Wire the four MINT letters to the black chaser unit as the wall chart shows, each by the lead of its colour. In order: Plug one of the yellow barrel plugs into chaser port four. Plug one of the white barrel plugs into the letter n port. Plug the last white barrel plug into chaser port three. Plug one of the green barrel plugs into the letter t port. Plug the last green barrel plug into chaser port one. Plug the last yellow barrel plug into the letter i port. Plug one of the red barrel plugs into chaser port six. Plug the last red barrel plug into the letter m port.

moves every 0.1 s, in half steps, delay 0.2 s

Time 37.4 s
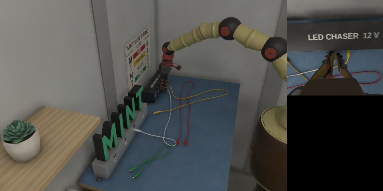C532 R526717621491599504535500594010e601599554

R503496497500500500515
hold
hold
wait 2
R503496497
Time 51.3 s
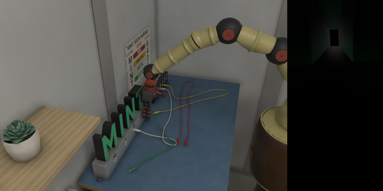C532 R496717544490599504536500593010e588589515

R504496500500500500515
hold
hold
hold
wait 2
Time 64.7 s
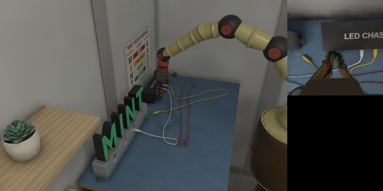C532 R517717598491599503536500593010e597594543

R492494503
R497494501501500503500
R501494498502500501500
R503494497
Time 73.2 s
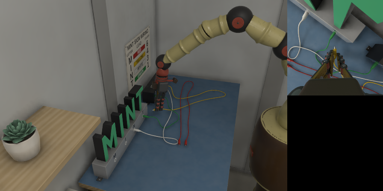C532 R511708550489599498473499596010e599578519

R475482398499524502500
R475490398498526499500
R473494397498526499500
R470498399499526502500
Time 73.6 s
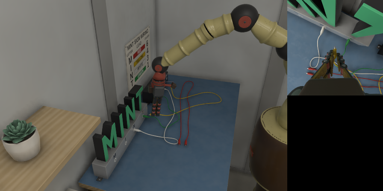C532 R506703528490599500492499600010e599574507

R470504400499526502500
R469510402497524501500
R466516405497522501500
R465534418497522501500
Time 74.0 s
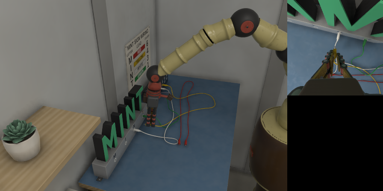C532 R499703506490599503512498599010e595576496

R463546434499520502500
R463548458499516502500
R462540477499512502500
R465522497497508501500
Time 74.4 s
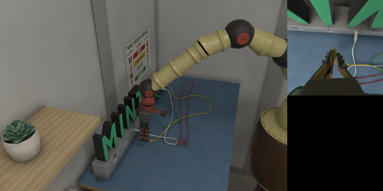C532 R491711487491600504528499596010e587585487

R468506511499506502500
R475496516
R481496510499500502500
R487496506
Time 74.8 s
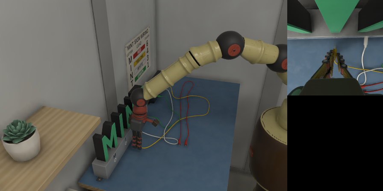C532 R483717485492600504535499594010e580593486

R494496504
R499496504
hold
hold
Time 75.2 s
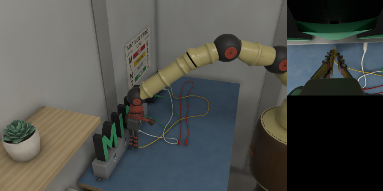C532 R479717486491600504535499594010e578596486

hold
hold
R503496503
R502496505
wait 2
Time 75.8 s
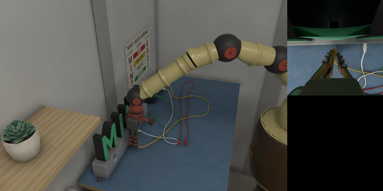C532 R479717487491600504535499594010e578596486

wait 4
R499496504
R494496504499500502500
R494496504
R494494504
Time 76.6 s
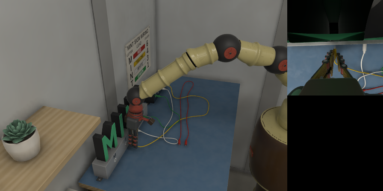C532 R478717487491600504535499594010e578596487

R494494504
R494496504
R492496505499500502500
R489496506500500504500
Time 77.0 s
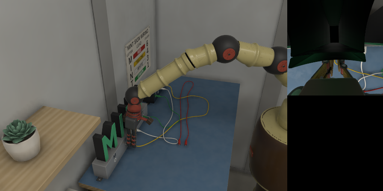C532 R476717488491599504535500594010e577597487

R486496508
R484496509
R484496509502500505500
R484496509
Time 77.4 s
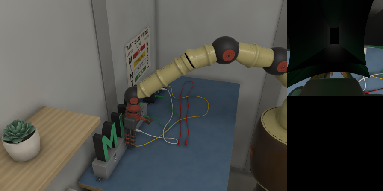C532 R475717488490599504535500594010e576599487

hold
hold
R494496504499500504500
R499496504499500502500
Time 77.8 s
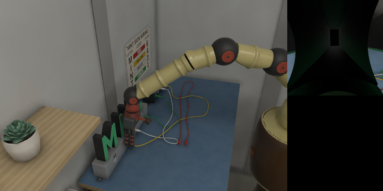C532 R474717488490599505535499594010e575600487

R504496501
R506496500500500500500
hold
hold
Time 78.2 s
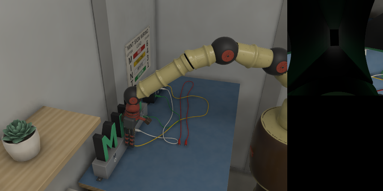C532 R474717489490599504535500594010e576599487

hold
hold
R506496500500500500515
hold
hold
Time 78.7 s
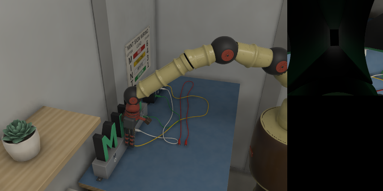C532 R474717489490599504535500594010e576599487

hold
hold
hold
hold
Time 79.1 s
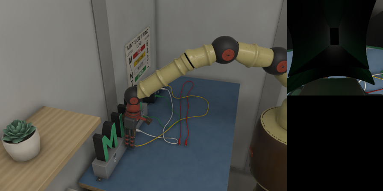C532 R475717488490599504535500594026e576598487

hold
hold
R513478501
R522460498
R534450496500490500500
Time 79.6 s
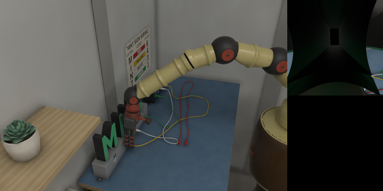C532 R475717488490599504535500594025e576599487

R546456496498478499510
R552464499498470499500
R553474501501464498500
R552482503501462498500
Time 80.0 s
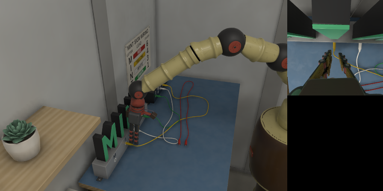C532 R481708487489599503527500596025e583589487

R552486505500462500500
R550490509500462500500
R550492509499462497500
R548494510499462497500
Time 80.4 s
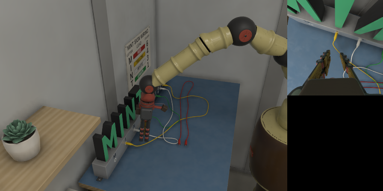C532 R493704487489599500499500600035e591580488

R548496510501462498500
R547494512500462500500
R547496512500462500500
R546496514501464498500
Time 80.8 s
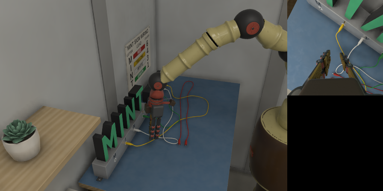C532 R503704489490599497470500596035e597574490

R544498513501464498500
R544500513501462498500
R546500514498462499500
R546500515498462499500
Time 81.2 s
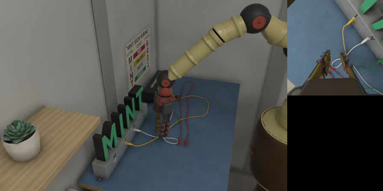C532 R512704492491599494445500583035e603570492

R547502516501462498500
R548506514501462498500
R549508512500462500500
R549510512500462500500
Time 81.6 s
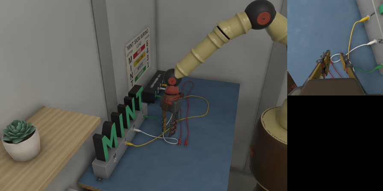C532 R522704495493599492423500564035e607567494

R549514512500464500500
R549516512501466498500
R544516513501468498500
R537516510500476500500
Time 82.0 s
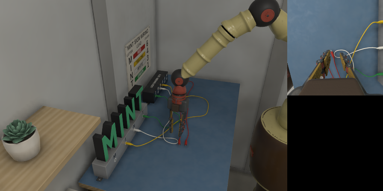C532 R532708497496599490408500539036e611566496

R534516507500484500500
R529514507500492500500
R526512506
R519510505
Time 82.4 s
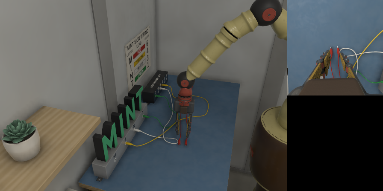C532 R541712499498599490402500521035e613565497

R512504502
R507500503
Re483500500
R504498501
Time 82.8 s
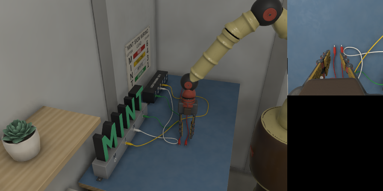C532 R544714500498599490402500520035e614566497

hold
hold
hold
R502512501500498500487
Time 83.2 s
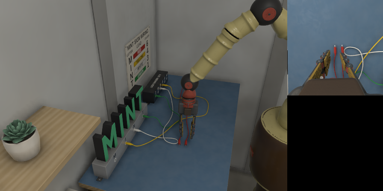C532 R545715500498599490402500520035e613565498

R502528501
R502536501
R502532501
R504524501
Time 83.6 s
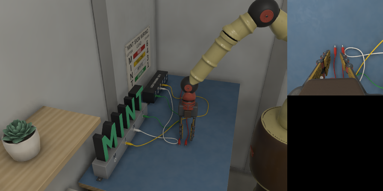C532 R545719500499599490402501519035e611567498

R504516501
R504508501
R504504501
hold
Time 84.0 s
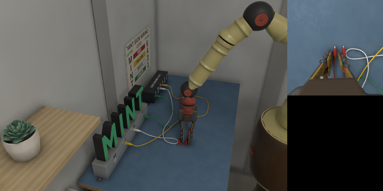C532 R545724500498599490402501520022e608570498

R501502503500500500477
hold
hold
R504502501499500502500
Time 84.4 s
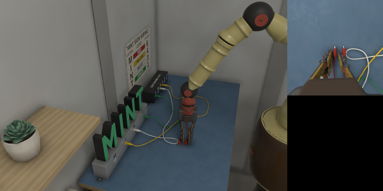C532 R545725500499599490402501520023e607571498

R501502503
hold
hold
hold
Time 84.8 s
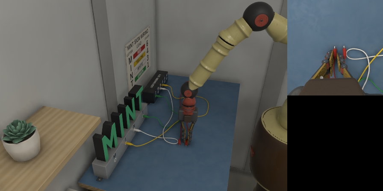C532 R545725500499599490402501520011e607571498

hold
hold
hold
hold
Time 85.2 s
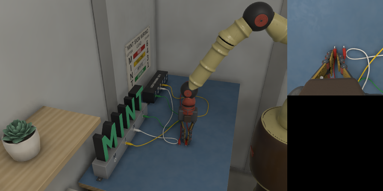C532 R545725500499599490402501520010e607571498

R502484511
R501466524499504502500
R504446545500512500500
R510438564500520500500
R509440583500524500500
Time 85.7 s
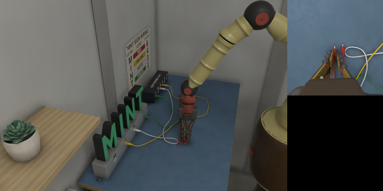C532 R545722502498599490402500521010e610569499

R509450593501528498500
R508460602501530498500
R511466605503532499500
R513474606503534499500
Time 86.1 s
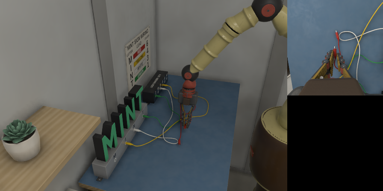C532 R546710518496599490407500538010e617563506

R512478608502534501500
R512482608502534501500
R514486608503536499500
R514490608503536499500
